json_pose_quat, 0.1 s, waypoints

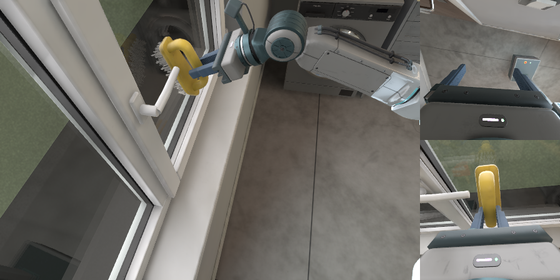R 567 -700 1389, 88 -8 -47, -9 -100 0, 25. L 527 708 1288, 0 0 -100, 0 -100 0, 110. Camera 416 -251 1788, 18 -53 -83, -98 -18 -10
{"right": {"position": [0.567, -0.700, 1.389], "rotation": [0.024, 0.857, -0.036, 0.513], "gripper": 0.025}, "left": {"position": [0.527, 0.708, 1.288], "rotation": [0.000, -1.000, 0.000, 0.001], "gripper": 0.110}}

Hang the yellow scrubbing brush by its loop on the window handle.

{"right": {"position": [0.567, -0.685, 1.389], "rotation": [0.023, 0.857, -0.036, 0.514], "gripper": 0.000}, "left": {"position": [0.527, 0.709, 1.288], "rotation": [0.000, -1.000, 0.000, 0.000]}}
